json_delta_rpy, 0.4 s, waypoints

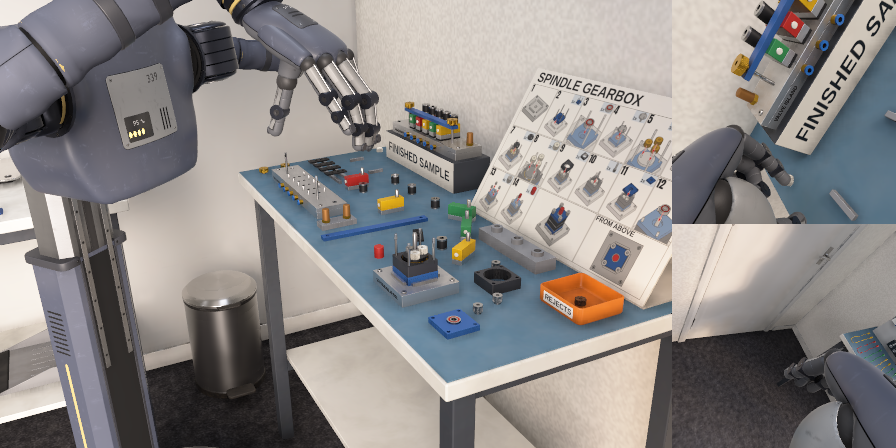R 559 -183 384, 0 0 -100, 100 0 0, 96, tips 15 -12 123, 21 106 124, 4 106 125, -13 107 122, -28 104 102. L 61 815 93, -16 20 -97, -80 -61 0, 15, tips 15 -26 124, 15 -69 126, 7 -43 74, -10 -40 66, -21 -39 60. Base. Camera 939 -806 575, -47 80 -38, 87 49 -5

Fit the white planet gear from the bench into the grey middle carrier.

{"right": {"position": {"x": 0.6, "y": 0.4, "z": -0.2}}, "left": {"position": {"x": 13.2, "y": 73.6, "z": -26.3}, "rotation": {"roll": 0.4, "pitch": 0.2, "yaw": 0.5}, "thumb": {"thumb_x": 0.2, "thumb_y": -0.8, "thumb_z": 0.0}, "index": {"index_x": -0.1, "index_y": 0.1, "index_z": 0.0}, "middle": {"middle_x": 0.0, "middle_y": -0.1, "middle_z": 0.2}, "ring": {"ring_x": -0.7, "ring_y": 0.0, "ring_z": 0.2}, "little": {"little_x": 0.2, "little_y": -0.1, "little_z": 0.0}}, "base": {"forward": 0.0, "left": -0.1, "turn_left": 0.0}}
